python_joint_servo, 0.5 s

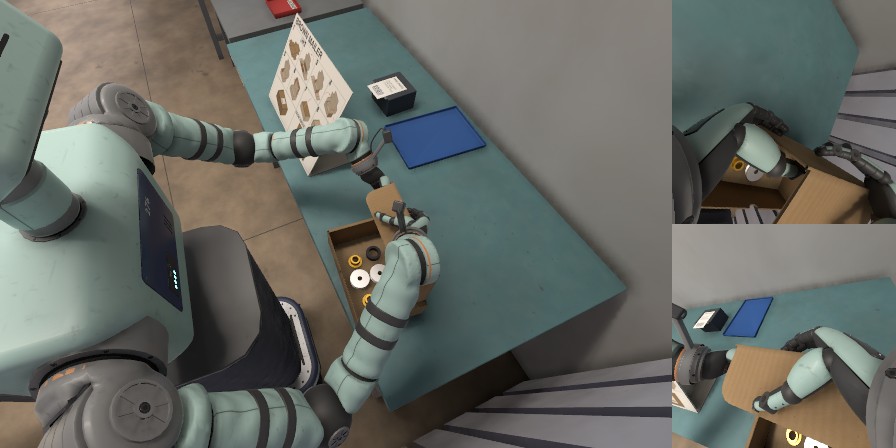R joints 39 16 -20 102 73 -90 99, 503 11 998, -19 82 -54, 93 -2 -36, 68, tips 14 -5 104, 18 76 105, 4 76 105. L joints 34 25 -19 92 90 -81 128, 523 44 953, 0 -99 -10, -46 -9 89, 49, tips 14 -9 105, 17 -70 105, 5 -72 105. Torso joints 288. Base. Camera 277 -294 1589, 14 48 -87, 94 -33 -3
right.servo_j([0.675, 0.287, -0.353, 1.777, 1.272, -1.567, 1.727])
right.gripper.move(0.068)
right.move_thumb(0.014, -0.005, 0.104)
right.move_index(0.018, 0.076, 0.105)
right.move_middle(0.004, 0.076, 0.105)
left.servo_j([0.595, 0.429, -0.339, 1.609, 1.575, -1.415, 2.234])
left.gripper.move(0.049)
left.move_thumb(0.014, -0.009, 0.105)
left.move_index(0.017, -0.070, 0.105)
left.move_middle(0.005, -0.072, 0.105)
torso.move(0.288)
base.move(0.000, 0.000, 0.000)

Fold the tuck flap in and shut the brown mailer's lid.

right.servo_j([0.758, 0.327, -0.346, 1.599, 1.553, -1.736, 1.865])
right.gripper.move(0.050)
right.move_thumb(0.007, 0.003, 0.104)
right.move_index(0.018, 0.074, 0.106)
left.servo_j([0.602, 0.431, -0.341, 1.604, 1.584, -1.423, 2.250])
left.gripper.move(0.048)
left.move_thumb(0.023, -0.008, 0.105)
left.move_index(0.017, -0.069, 0.105)
left.move_middle(0.001, -0.068, 0.105)
torso.move(0.287)
